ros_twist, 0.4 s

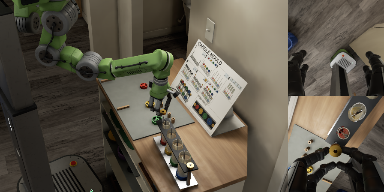R 366 -479 167, 0 0 -100, -93 -35 0, 22, tips 18 -20 146, 18 19 146, -18 8 143, -18 -8 143. L 363 479 249, 0 0 -100, 61 -79 0, 126, tips 18 74 147, 18 -74 147, -18 -74 147, -18 74 147. Base. Camera -372 -1475 1200, 44 66 -61, 84 -55 0

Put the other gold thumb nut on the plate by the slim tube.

right_twist: {linear: {x: -0.001, y: -0.003, z: -0.053}, angular: {x: 0.01, y: 0.01, z: -0.01}}
right_gripper: {position: 0.008}
right_thumb: {thumb_x: 0.000, thumb_y: 0.000, thumb_z: 0.000}
right_index: {index_x: 0.000, index_y: 0.000, index_z: 0.000}
right_middle: {middle_x: 0.000, middle_y: 0.000, middle_z: 0.000}
right_ring: {ring_x: 0.000, ring_y: 0.000, ring_z: 0.000}
left_twist: {linear: {x: 0.000, y: 0.000, z: 0.000}, angular: {x: 0.00, y: 0.00, z: 0.00}}
left_gripper: {position: 0.126}
left_thumb: {thumb_x: 0.000, thumb_y: 0.000, thumb_z: 0.000}
left_index: {index_x: 0.000, index_y: 0.000, index_z: 0.000}
left_middle: {middle_x: 0.000, middle_y: 0.000, middle_z: 0.000}
left_ring: {ring_x: 0.000, ring_y: 0.000, ring_z: 0.000}
cmd_vel: {linear: {x: 0.000, y: 0.000}, angular: {z: 0.000}}
